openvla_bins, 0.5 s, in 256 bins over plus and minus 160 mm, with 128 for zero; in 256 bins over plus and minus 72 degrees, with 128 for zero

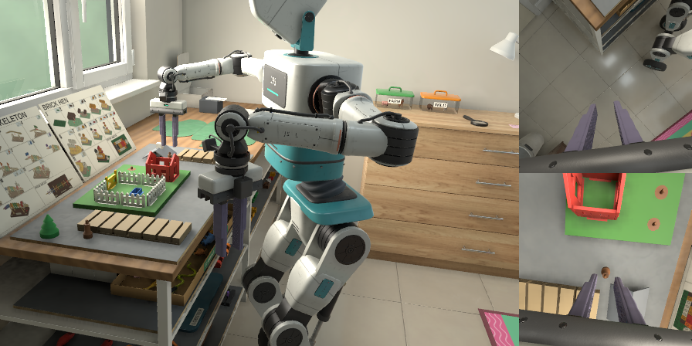R -346 -116 1861, -4 94 34, -98 -10 17, 34. L -62 150 992, -5 94 35, 71 -21 67, 34. Base. Camera 641, 5 -94 -34

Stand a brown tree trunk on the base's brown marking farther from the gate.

128 140 134 128 128 128 67 128 128 128 128 128 128 68 128 128 128
